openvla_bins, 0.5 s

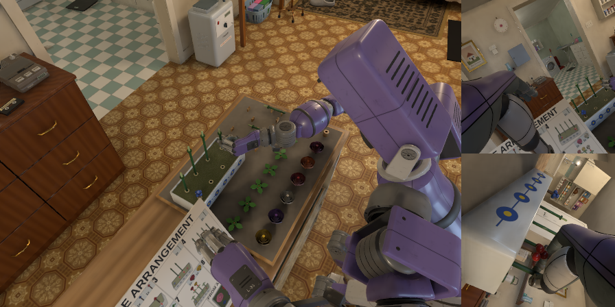R -33 -47 1051, -83 -31 46, -54 64 -54, 0, tips 15 37 124, 16 55 126, 6 44 69, -10 41 61. L 2 194 557, -17 22 96, 63 77 -6, 96, tips 15 12 123, 21 -106 124, 4 -106 125, -13 -107 122. Base. Camera 909, -7 -62 -78

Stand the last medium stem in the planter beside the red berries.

150 127 112 124 133 125 15 128 121 127 127 136 127 128 128 129 128 128 128 128 128 128 128 128 128 255 128 128 128 128 128 128 128 128 128 128 128 128 128 128 128
